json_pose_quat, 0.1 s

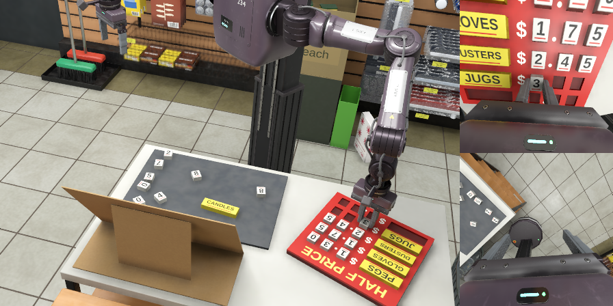R 463 -201 331, 0 0 -100, 0 -100 0, 110. L 155 652 38, 0 0 -100, 23 -97 0, 25. Base. Camera 1156 1171 1084, -52 -59 -62, -77 63 5
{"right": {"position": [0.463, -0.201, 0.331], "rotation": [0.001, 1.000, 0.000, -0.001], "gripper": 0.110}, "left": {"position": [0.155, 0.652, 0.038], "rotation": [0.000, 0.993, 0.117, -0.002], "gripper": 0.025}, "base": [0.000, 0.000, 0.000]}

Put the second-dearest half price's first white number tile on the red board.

{"right": {"rotation": [0.000, 1.000, 0.000, 0.000]}, "left": {"position": [0.155, 0.652, 0.034], "rotation": [0.000, 0.993, 0.117, -0.001], "gripper": 0.015}}
